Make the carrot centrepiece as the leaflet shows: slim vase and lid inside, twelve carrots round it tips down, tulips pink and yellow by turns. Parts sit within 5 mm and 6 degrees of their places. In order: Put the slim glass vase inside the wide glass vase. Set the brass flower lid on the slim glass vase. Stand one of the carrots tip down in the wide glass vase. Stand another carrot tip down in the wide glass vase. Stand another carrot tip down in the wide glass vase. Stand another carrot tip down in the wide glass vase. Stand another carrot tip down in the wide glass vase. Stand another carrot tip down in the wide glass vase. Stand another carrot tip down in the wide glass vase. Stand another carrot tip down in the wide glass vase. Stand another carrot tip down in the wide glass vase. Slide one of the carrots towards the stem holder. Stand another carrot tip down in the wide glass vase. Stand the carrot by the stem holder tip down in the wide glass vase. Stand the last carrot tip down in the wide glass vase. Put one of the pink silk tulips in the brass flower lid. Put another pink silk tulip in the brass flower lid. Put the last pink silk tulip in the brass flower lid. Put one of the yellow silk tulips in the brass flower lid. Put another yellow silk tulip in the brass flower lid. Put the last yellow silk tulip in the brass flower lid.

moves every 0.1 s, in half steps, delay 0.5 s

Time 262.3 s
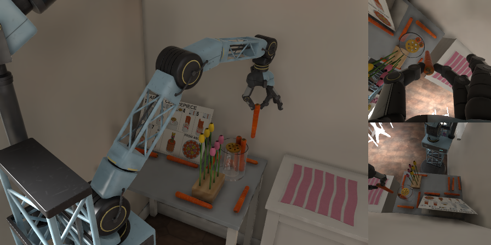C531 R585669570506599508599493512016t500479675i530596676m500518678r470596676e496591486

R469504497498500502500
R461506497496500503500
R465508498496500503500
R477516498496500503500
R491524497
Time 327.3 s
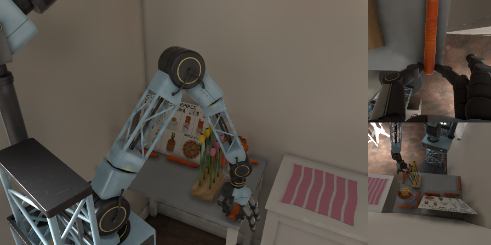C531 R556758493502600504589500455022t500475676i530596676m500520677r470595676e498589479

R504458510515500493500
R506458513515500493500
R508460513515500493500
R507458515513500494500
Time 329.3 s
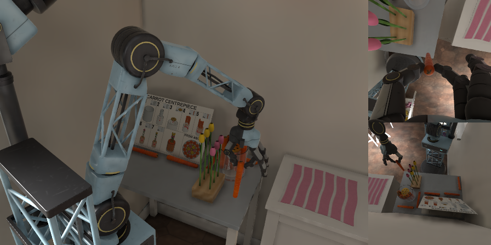C531 R559693505501600502598500479019t500477675i530594676m500519677r470595676e468569455

R494394558500412502500
R492396558500410500500
R493400562500410500500
R494424568500408500500
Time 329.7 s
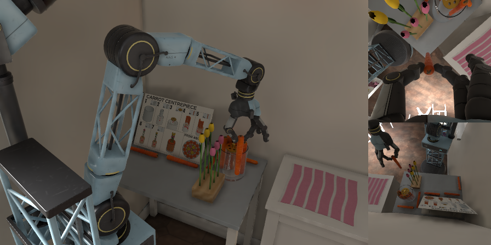C531 R558670517500600501591499541019t500477675i530594676m500519677r470595676e466569454

R495456574498406500500m500490497
R492500581498406500500
R491540587500406502500
R491568587500408502500
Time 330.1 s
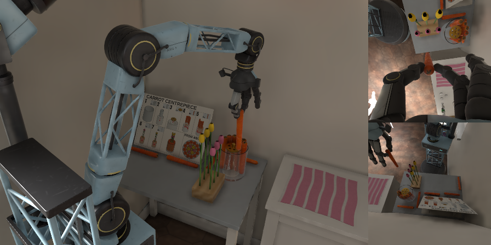C531 R556647529500600500547500588018t500478675i530594676m500519677r470595676e468569456

R491582587500412500500
R489584587502414500500
R490582583502418500500
R492570570502428500500
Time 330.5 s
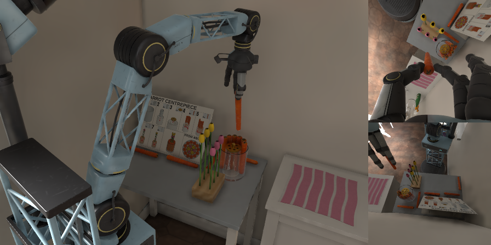C531 R555640543500600500490500599018t500478675i530594676m500519677r470595676e473572461

R494558558502442498500
R495538539502460498500
R496524525502476500500
R498512513502488500500
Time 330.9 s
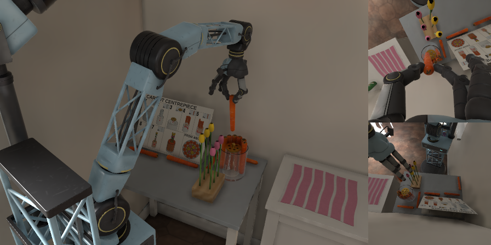C531 R552655561499600499431500572018t500478675i530594676m500519677r470595676e482578471

hold
hold
hold
R489498504499504504500
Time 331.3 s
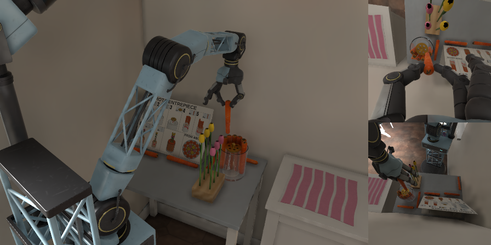C531 R551668574500600499407500536018t500478675i530594676m500519677r470595676e489583478

R475496508495506507500
R466496512493508509500
R464496512492510510500
R468496512493508509500
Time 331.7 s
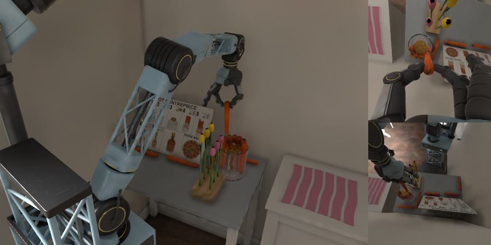C531 R551669575500600500405500531018t500478675i530594676m500519677r470595676e489584479

R475498510495506507500
R487498504496504503500
hold
hold
